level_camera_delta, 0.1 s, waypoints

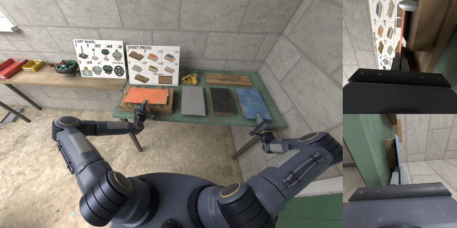R 588 689 502, 8 0 100, 0 -100 0, 3. L -186 650 600, 7 8 99, 0 100 -8, 3. Base. Camera 720, 0 80 60, 100 0 0

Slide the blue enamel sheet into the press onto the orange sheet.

R500470500500500500497 L500498500501500500521 B499500500
